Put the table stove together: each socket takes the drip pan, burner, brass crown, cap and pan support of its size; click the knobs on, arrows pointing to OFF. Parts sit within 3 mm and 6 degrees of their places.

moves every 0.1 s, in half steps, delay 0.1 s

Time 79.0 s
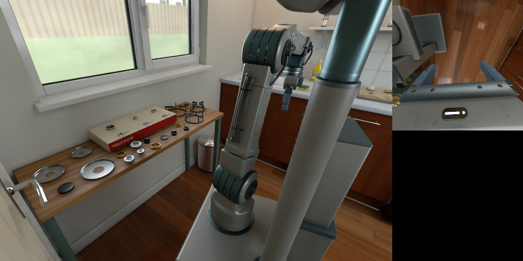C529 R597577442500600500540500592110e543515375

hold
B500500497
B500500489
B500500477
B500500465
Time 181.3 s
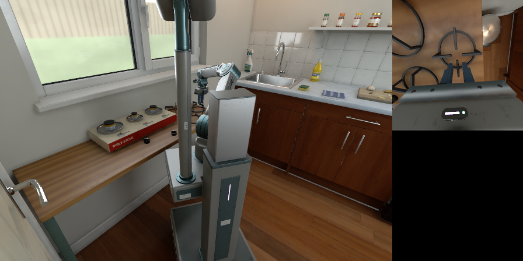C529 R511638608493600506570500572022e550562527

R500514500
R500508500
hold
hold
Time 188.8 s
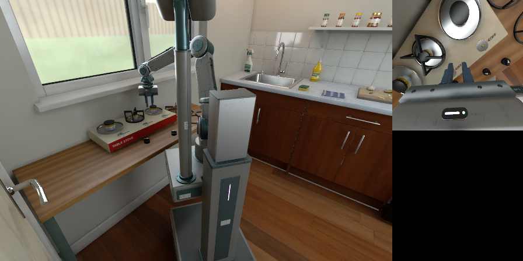C529 R436615532497600509598501521020e512524494

R621524537500488498500e561482466
R620526541500488500500e557488472
R620526543500488500500e555494480
R618526547500488498500e554502490
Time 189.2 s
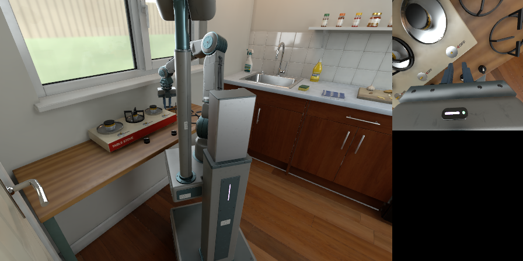C529 R462621540496600509595501530020e525521487

R616526551500488498500e554508500
R614528555500488498500e556514510
R614530555500490498500e559518516
R606530554500490500500
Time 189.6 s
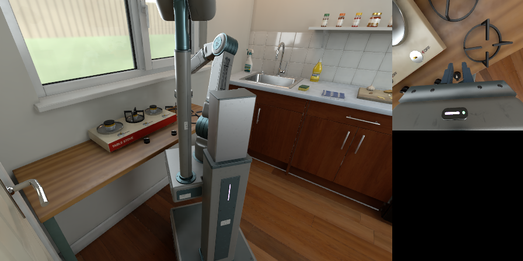C529 R487627552496600508592500539020e537524489

R594528550500490500500
R567522537500492498500
R541516524
R518508511
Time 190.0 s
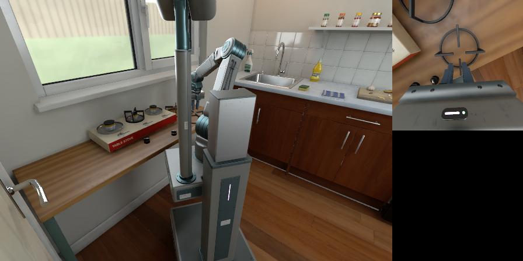C529 R502632560496600507590501544020e546528493

hold
hold
hold
R500500500500498500500
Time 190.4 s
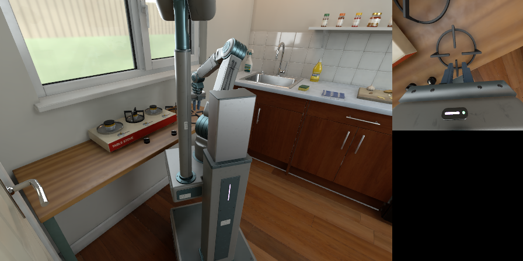C529 R503632560496600508590500544020e546528493

hold
R500504498500500500500
R500508492500502500500
R498516490
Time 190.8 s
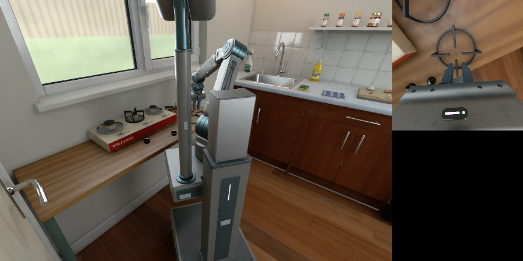C529 R503633560496600508590500544020e546528493

R500524490500502500500
R500530494
R500530498
R498526500e505512516
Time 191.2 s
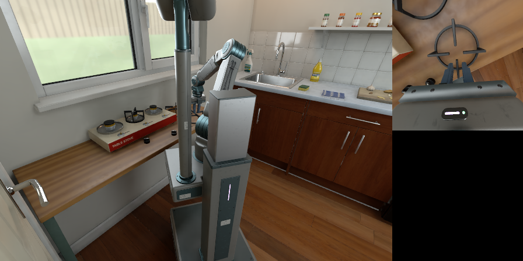C529 R503639558496600508590500543020e546530496

R500520500e506510512
R500512500e502504506
Re500500502
hold
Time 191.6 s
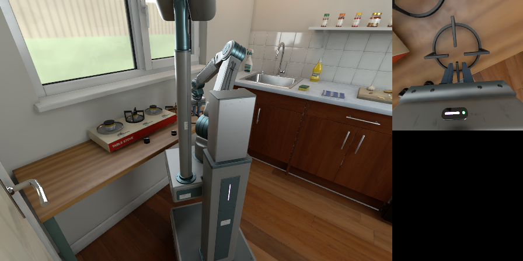C529 R502642558496600508590500543020e546531497

R500498500500500500480
hold
R500500500
hold
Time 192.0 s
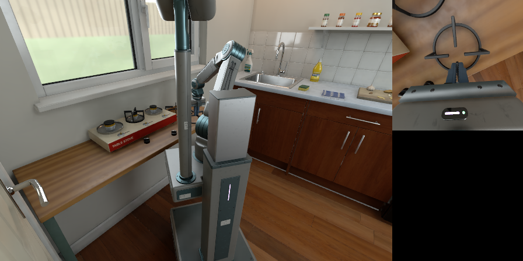C529 R502642558496600508590500543006e546531497

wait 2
R500482500
R496460500500502500500
R482430499
R466406497502504500500e480472457
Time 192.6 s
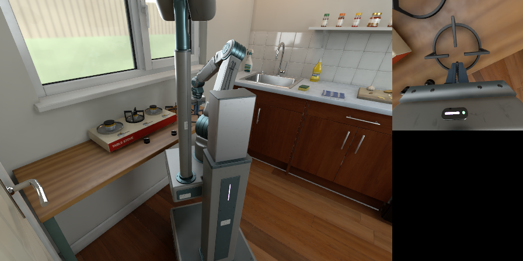C529 R502636558496600507591500542006e545528493

R444400496502508500500
R426412495500510502500
R406434494500510502500
R394450494500512500500
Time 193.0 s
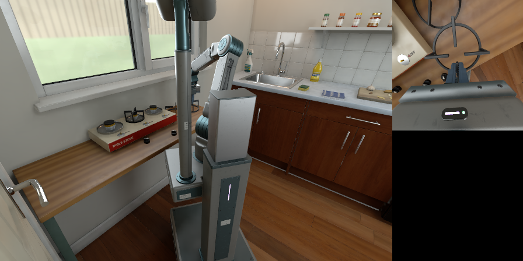C529 R488617557497600508593500537006e536523488

R386460493500514500500e451502528
R386464493500514502500e453508534
R386470493500514502500e448512538
R384476491500514500500e442518542
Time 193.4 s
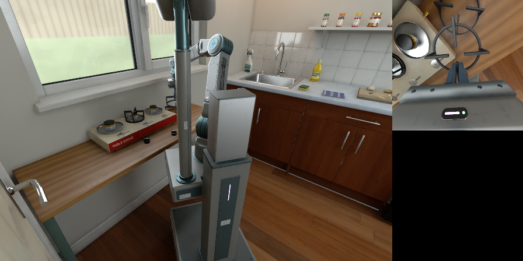C529 R464608556498600508596500527006e525525495

R382488491500514500500e438524546
R386502491502514502500e434528545
R398522494502512502500
R414536495500510500500
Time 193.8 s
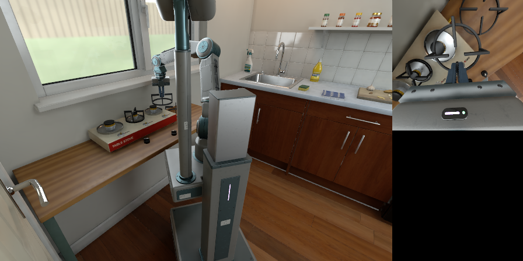C529 R439607554499600508599500517006e511531505

R442534496500508500500
R468524497
R488510500502502502500
hold
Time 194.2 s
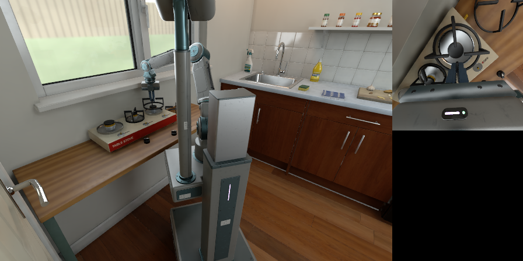C529 R428614553499600508599500512006e504535509

hold
hold
hold
R500510498502500500500
R500522498
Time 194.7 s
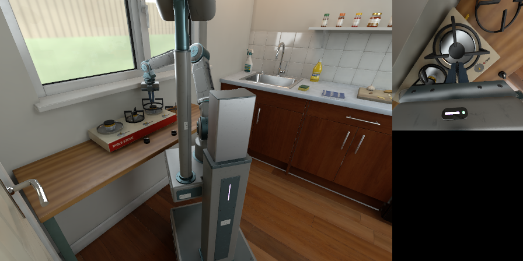C529 R428614554499600509599500511006e504535509

R500528498
R502526498502500500500
R502522500
R502518500
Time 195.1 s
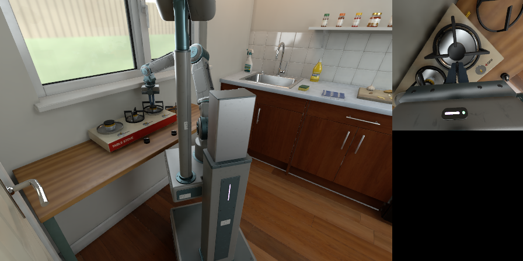C529 R428620553499600510599500511006e503536510

R500516500e504506510
R500512500500500502515
R500506500
hold
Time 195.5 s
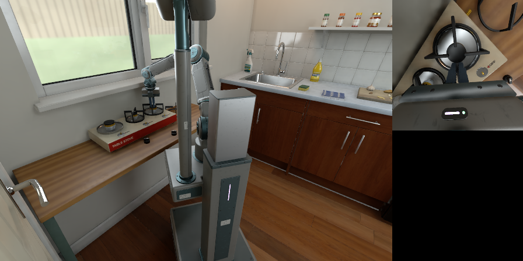C529 R428624553498600509599501511020e504537512

R500500498
hold
hold
R502480502
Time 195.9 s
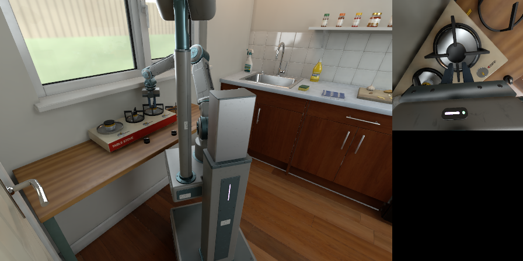C529 R428624553498600510599501511021e504537512

R508460508
R529454527
R552462550
R573480573
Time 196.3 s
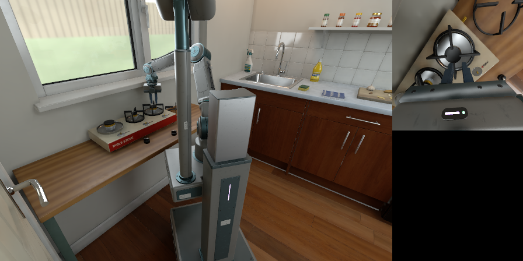C529 R434615559498600510599501511021e508535510

R587502586500500498500e543516524
R589532588e543528536
R583554583e538534540
R573564575
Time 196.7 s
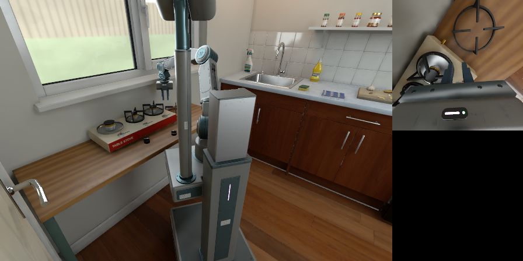C529 R452621577499600509599500512021e517540517

R565566565
R546552546
R529532527
R514514511
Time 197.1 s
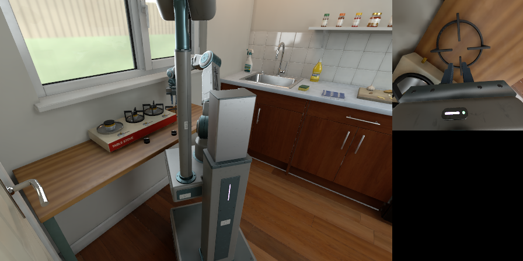C529 R463632588499600509599500512021e521546523

hold
hold
hold
R500498500498500500500
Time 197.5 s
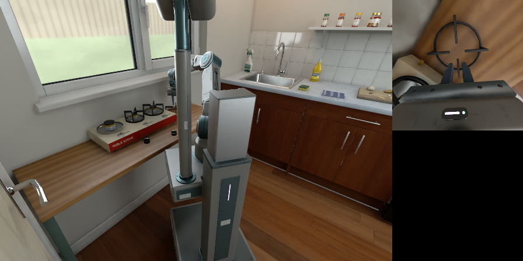C529 R463632588499600509599500511021e521546523

R500502500
R500514498500502500500
R502528496
R502534498500502500500
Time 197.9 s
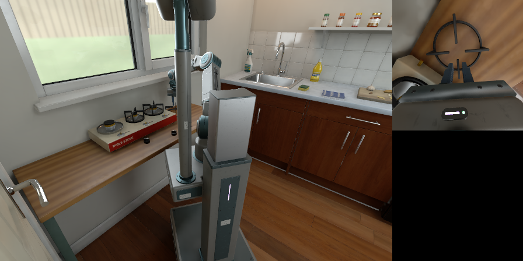C529 R463635588499600509599500511021e521547524

R502534498
R502526498
R502516500e504510506
R500506500e504508504
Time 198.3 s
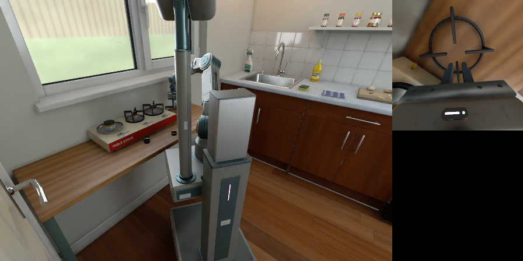C529 R464641588499600509599500510021e521549525

R500502500
hold
R500500500500500500480
hold
hold
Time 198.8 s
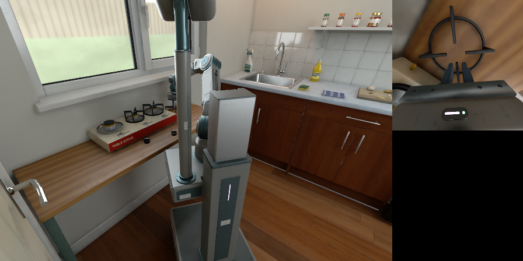C529 R464641588499600509600500510006e521549525

hold
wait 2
R500480500
R500456500
R500418500
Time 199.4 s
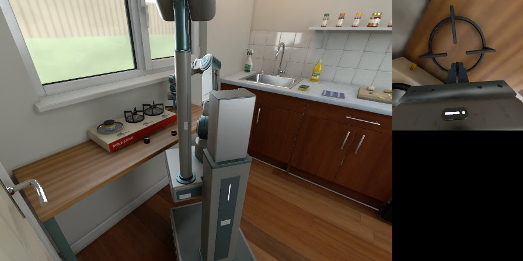C529 R464639588499600508599500510006e521548524

R498388498
R491376486e499460464
R481382469e498460462
R470396449
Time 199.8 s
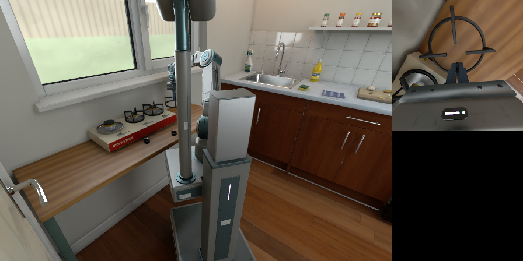C529 R462616585499600508600500510006e521540516

R457414430
R443446412
R436476399
R430492395
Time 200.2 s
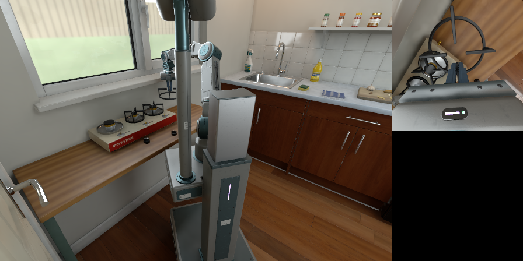C529 R452601569499600509600500510006e517530505

R428496397e475476463
R426498399e473484471
R424498401
R420498401500498500500
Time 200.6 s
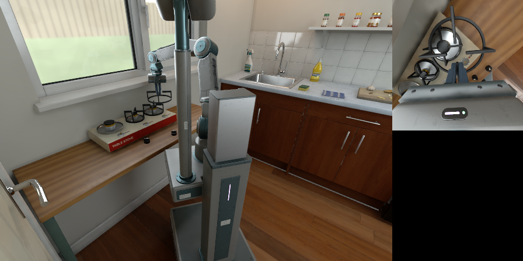C529 R437601547500600509600500510006e510526497

R418498405
R416498409
R413498411e448508500
R411498412e442516506
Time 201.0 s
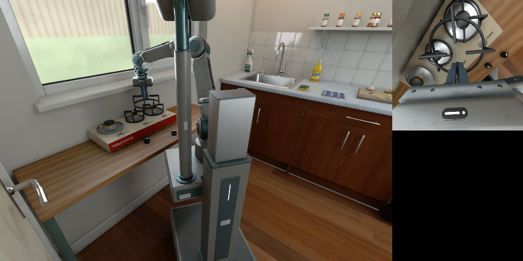C529 R418601526500600509599499510006e499526495

R407498414
R405498416500498502500
R405500418
R405504424
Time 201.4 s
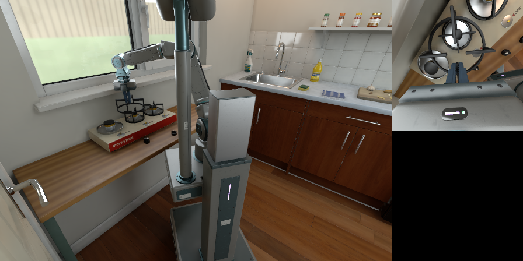C529 R398601508499600509599500511006e483532495

R407512426500500500500e410544492
R420536439e422546497
R442558454
R465554473
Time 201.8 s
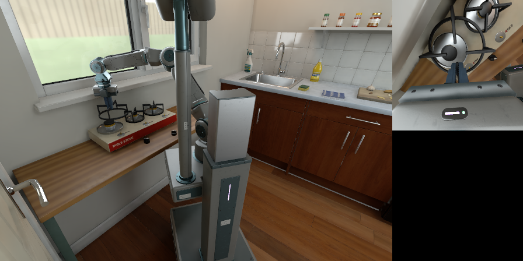C529 R380607493500600509599499511006e465541493

R483536485
R494514496
R500502500
hold
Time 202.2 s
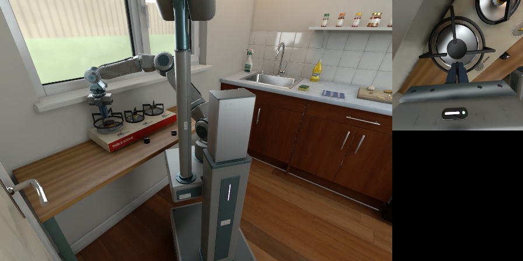C529 R376614490499600508599500511006e462543493

hold
hold
R500510500502500500500
R500524498
R500528498502500500500
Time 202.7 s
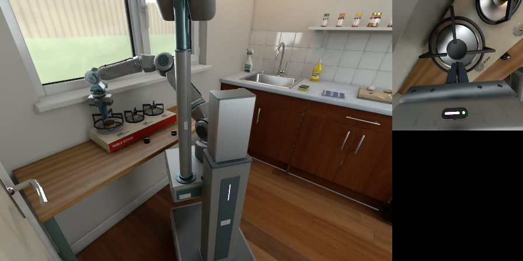C529 R376616490499600509599500511006e462544493

R502524500
R502522500502500502500
R500520500
R500514500
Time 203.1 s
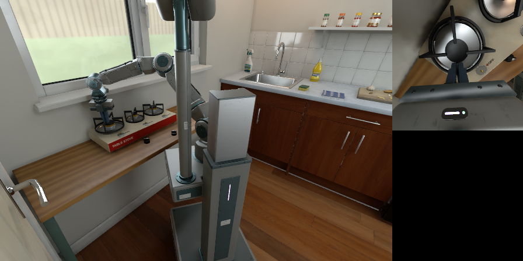C529 R376622490498600510599501511006e461545494

R500512500500500500514
hold
R502502500
hold
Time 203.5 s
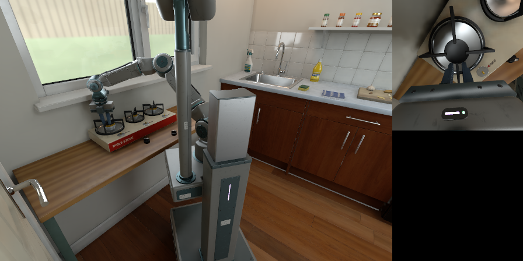C529 R376624490498600510599501511020e461545494

hold
hold
R502482500
R506466502500496500500e510492502
R526454507500488500500
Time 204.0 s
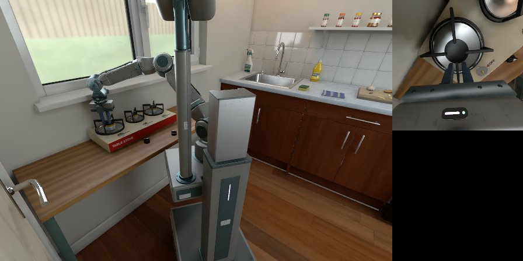C529 R376620490498600510599501512020e462544494

R551456514498478500506
R581470517498464500500
R603492524498454498500e599456522
R613506526496448498500
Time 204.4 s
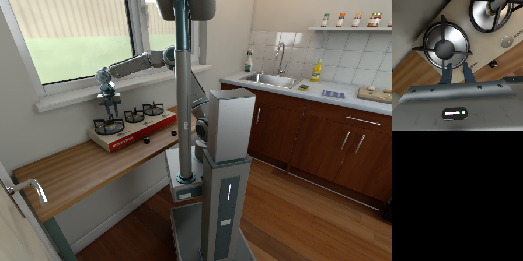C529 R392614494497600508593500536026e479535497

R615514529496448498500
R613524526498450498500e598474512
R609534524498450498500e591484516
R607540526498450498500e587492515
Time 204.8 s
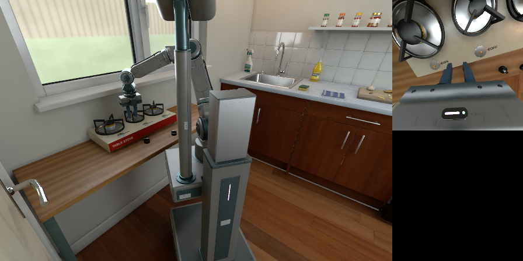C529 R417620500495600504572500569026e501529500

R609542526498452496500e585500515
R609542526498452496500e585506519
R607542526498452496500e587512521
R609542526500452496500e589518522
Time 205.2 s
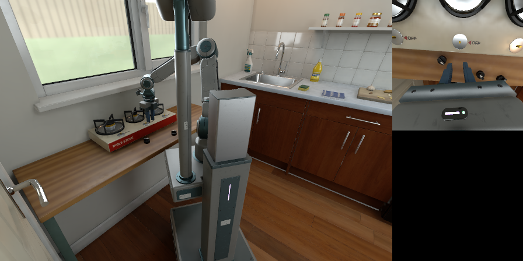C529 R441629505497600501543500590026e520530504

R607542526500452496500
R601540526500456496500
R589536524500462496500
R563526517500472498500
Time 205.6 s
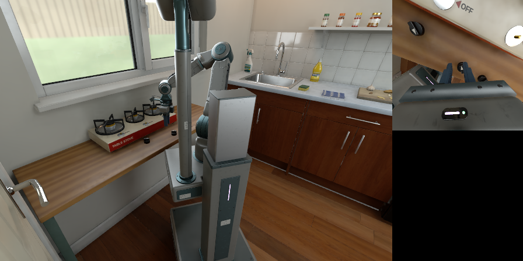C529 R460637510499600500514500599026e535533507

R540516510500482498500e536516507
R518506505e516510505
hold
R500500500
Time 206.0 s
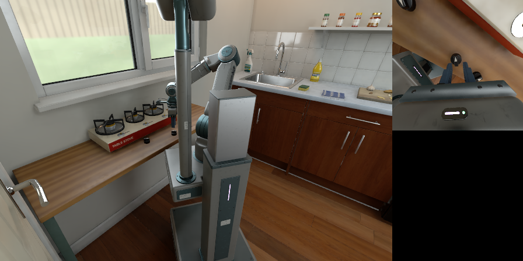C529 R468640512500600500502500600026e544537508

hold
R500502500
R500516496
R500530494500498500500
R500538494
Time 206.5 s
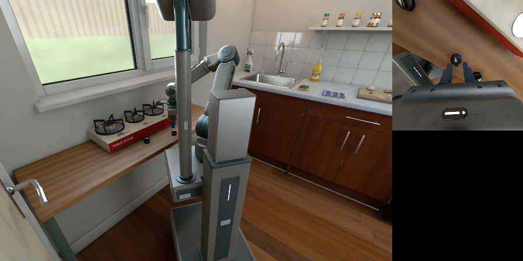C529 R468642511500600500502500600026e542537509

R500538496
R500530496
R500518498
R502508500
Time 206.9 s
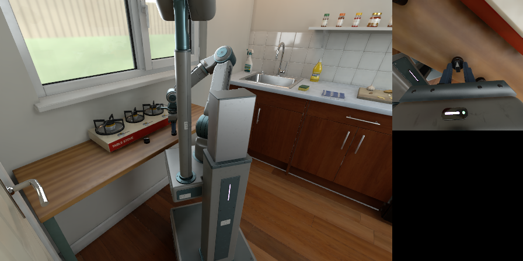C529 R468649510500600500502500600026e538538512

hold
hold
R500500500500500500474
hold
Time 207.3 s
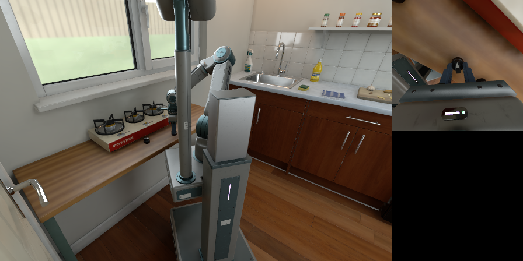C529 R468650510500600500502500600017e538538512

hold
hold
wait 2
R498480504500506500500
R494460510500518500500e513486478
